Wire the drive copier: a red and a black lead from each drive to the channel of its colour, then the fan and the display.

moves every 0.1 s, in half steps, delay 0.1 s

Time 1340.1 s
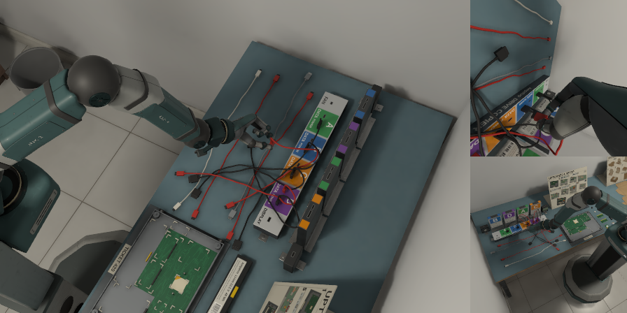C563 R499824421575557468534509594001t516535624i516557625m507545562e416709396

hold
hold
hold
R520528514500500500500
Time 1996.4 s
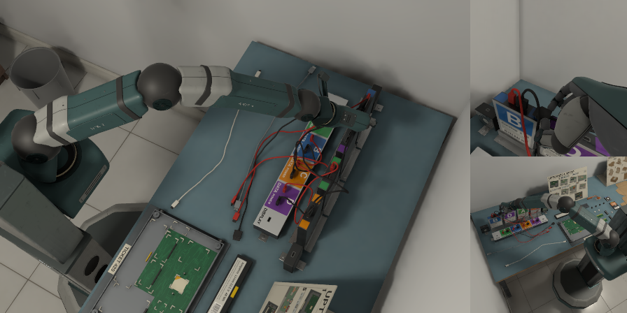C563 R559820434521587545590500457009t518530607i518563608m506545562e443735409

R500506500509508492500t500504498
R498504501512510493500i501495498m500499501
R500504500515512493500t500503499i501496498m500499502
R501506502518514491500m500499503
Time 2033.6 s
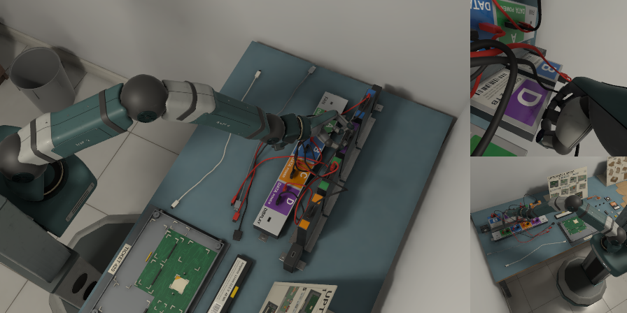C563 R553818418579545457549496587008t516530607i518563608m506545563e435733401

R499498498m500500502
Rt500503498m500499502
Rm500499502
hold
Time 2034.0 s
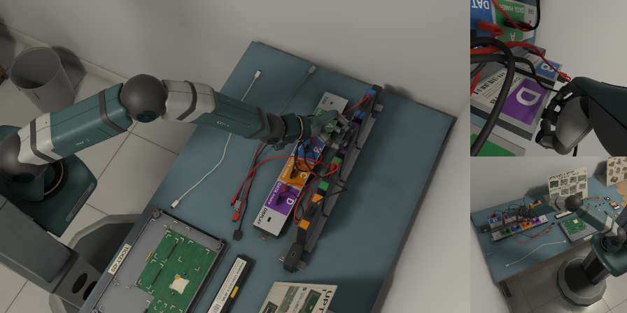C563 R553818417579544457549496587008t516530607i518563608m506544566e435733401

Rm500500501
R500498500t500504499m500500501
R500482500t500506498i501492497m500501500
R502462499503500500500t500507497i501491496m500501498
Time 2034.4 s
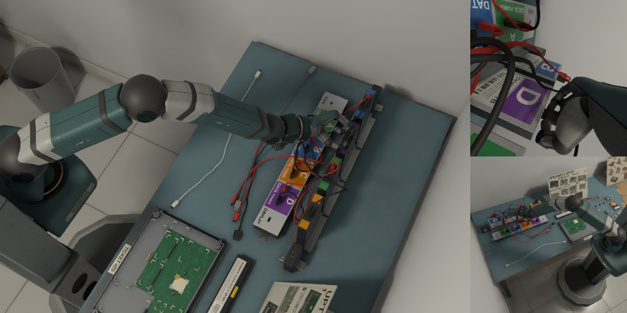C563 R553817417579545457549496587008t516530607i518563608m506544567e434732401

R502446496511506504500
R504442489523512510500m500500497
R503444485529514513500
R503448485531516513500
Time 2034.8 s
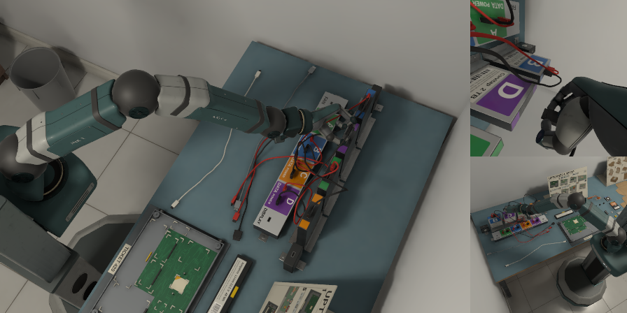C563 R553807416574553458555489583008t516530607i518563608m506545564e431724399

R501452486531516513500
R500452484531518513500
R497452484530518512500
R495450484530518512500
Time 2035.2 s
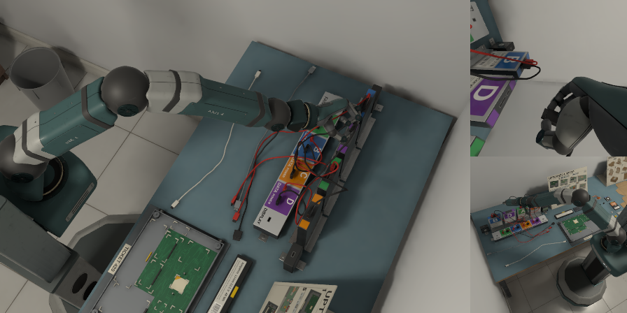C563 R553797413563569464566477571008t516530607i518563608m506544564e428718397

R495450484530518512500
R495450484530520512500
R493450485530520512500
R493452488530520512500
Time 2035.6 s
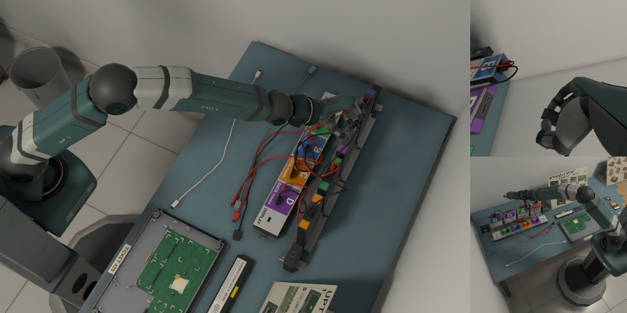C563 R551787410552581473577468555008t516530607i518563608m506544564e424713395

R494460489530520512500
R495470491530520512500
R499480496530520512500
R504490502532520510500
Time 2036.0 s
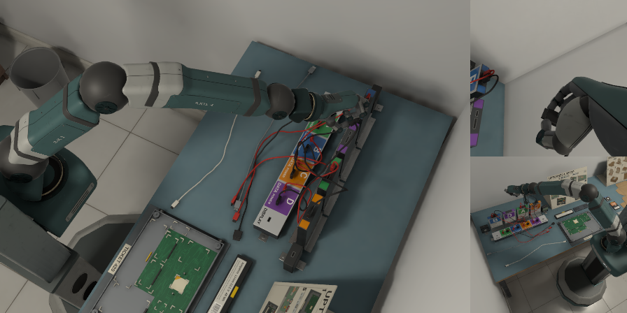C563 R550779408542590485587465535008t516530607i518563608m506544564e422710393

R508504507530520509500
R510516510529520510500
R514528514530520512500
R516538520530520509500
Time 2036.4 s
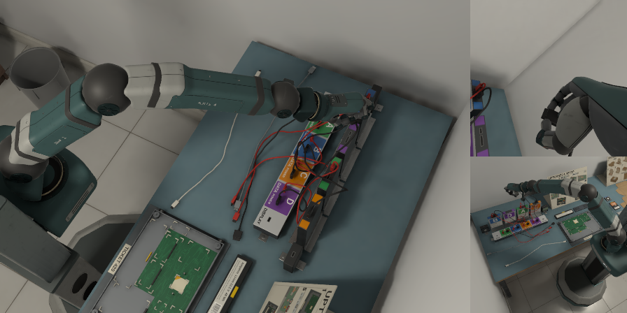C563 R551781411534594501593467514008t516530607i518563608m506544564e425714394

R518544522530520509500
R516544520529520510500
R516546520529520510500
R516548520529522510500
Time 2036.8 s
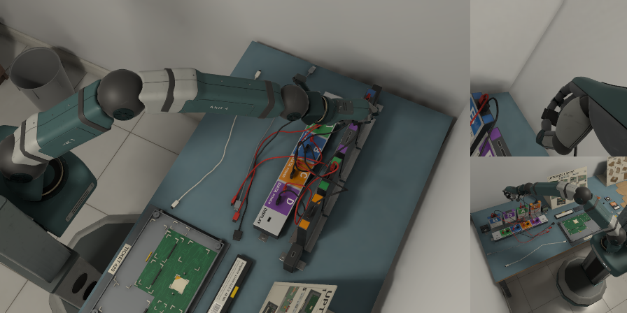C563 R555790416528595517596473493008t515530607i518563608m506544564e430722395

R515548519529522510500
R514548517529522510500
R512550518529522510500
R514552520529522510500
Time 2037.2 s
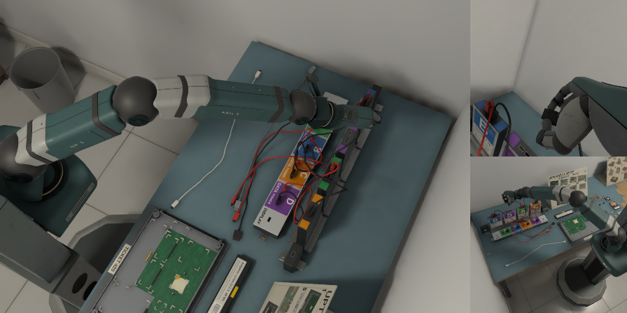C563 R558800420524591533595485473008t515530607i518563608m506544564e435731397

R515558521527522511500
R515562524526520510500
R511562535518512506500
R506554542
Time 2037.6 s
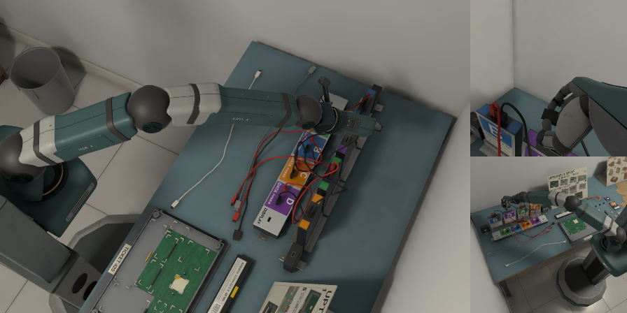C563 R561813426524585547590499457008t515530607i518563608m506544564e439743399

R497536541503496500500
R491518536t503507497m500501499
R492506522
hold
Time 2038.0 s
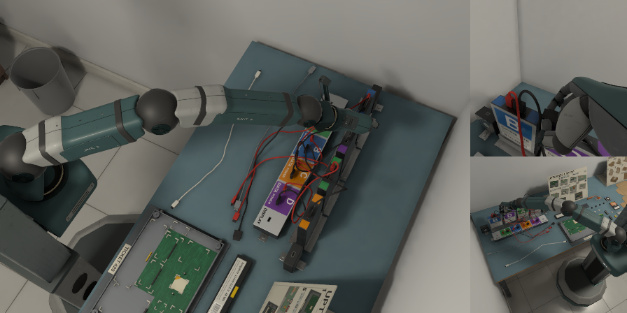C563 R560820434522584549591500458008t516530607i518563608m506545563e439747402

hold
R500500500499498498500
R500502503494494502500
R501504504490492503500
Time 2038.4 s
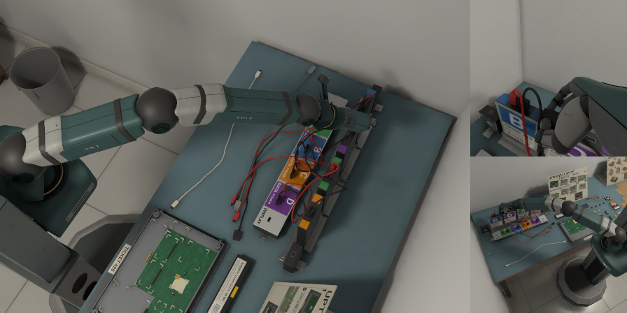C563 R560820435522584549591500459009t517530607i518563608m506545563e439747402

R501508504493494503500
R501506502
R500502500
hold
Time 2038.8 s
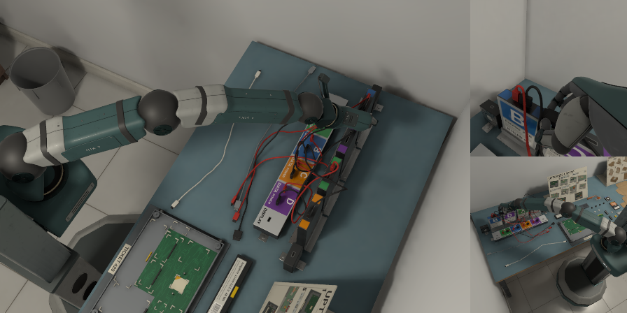C563 R560821435519587546593500462009t517530607i518562608m506545563e440750403

hold
Ri501493497m500499501
R499500498t501503498i501497498m500499505
R498498494t500500499i500501499m500497508
R497498490t500498500i500503500m500499507
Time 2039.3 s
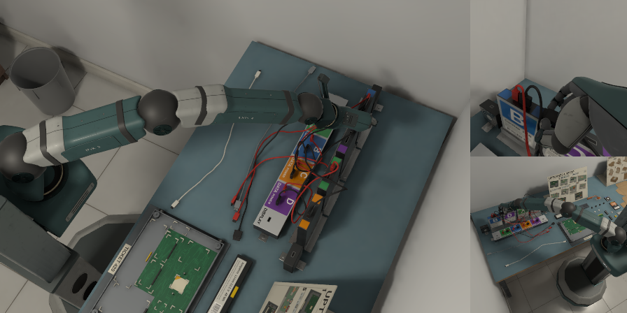C563 R560821435519587546593500462008t518530606i518564608m506544567e440749402

R496498488m500500506
R494500489i500501500m500501505
R498500494500500500500t500499500
hold
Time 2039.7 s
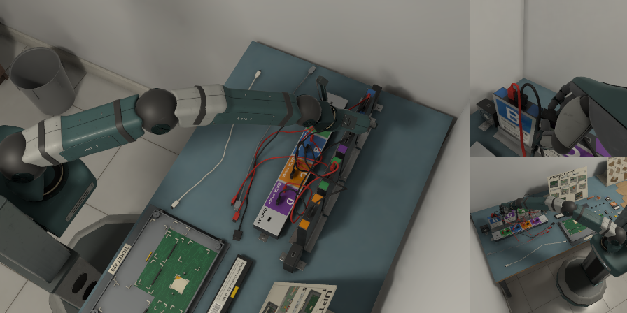C563 R559821433519587546592500462011t518528607i518566608m506544574e439747402

Rt500505500i501495500
hold
Ri500495500
Rt500503498i500497498m500500499
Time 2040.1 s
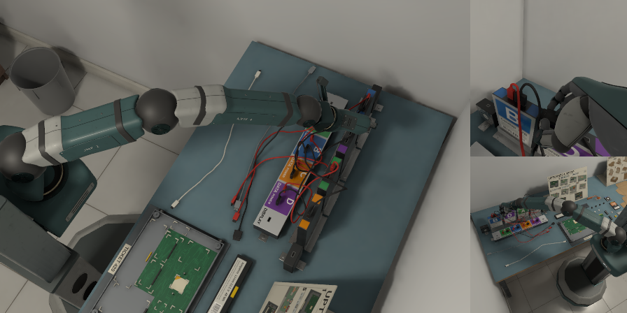C563 R559821433519587545592500462009t518530607i518564609m506544574e439747402

Rt500506497i501494497m500500497
Rt500504497i501495497
Rt500504498m500500497
Rm500500497
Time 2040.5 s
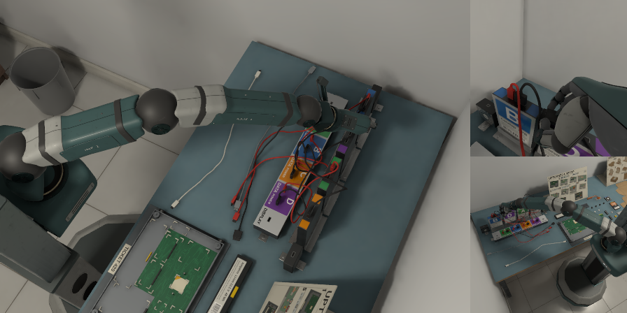C563 R559821433519587545592500462009t518530606i518563608m506544571e439747402

Rm500500497
hold
Rm500500497
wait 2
Rm500500497
hold
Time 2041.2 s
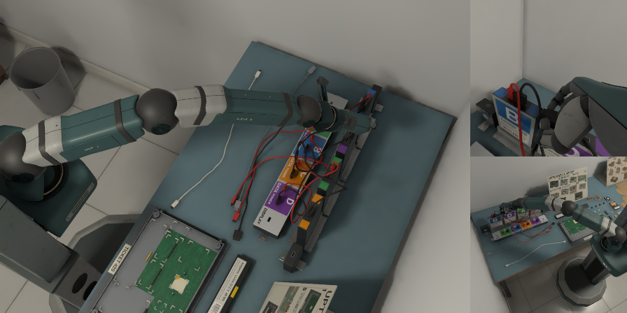C563 R559821433519587545592500462009t518530607i518563608m506544566e439747402

hold
hold
R501498504
R503496510m500501500
R505496516
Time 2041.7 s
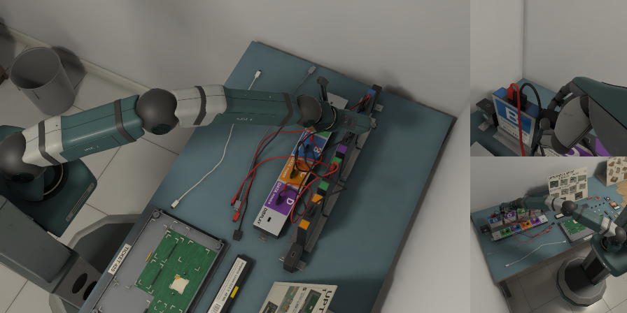C563 R559821433519587546592500462009t518530606i518563608m506544564e439747402

R506498521502498499500i500496499
R503500510m500500501
R499500498500500500500
R498502494
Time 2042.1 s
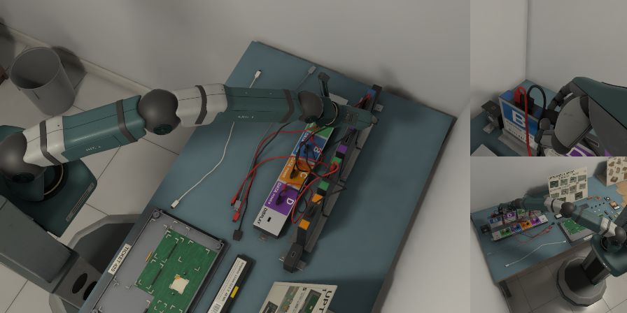C563 R560821436519587546593500463009t518530606i518564608m506545565e440749403

R499504496m500500501
Rt500502499i501498498m500499503
R500502500t500499500i500501499m500500506
Rt500498500i500503500m500499508
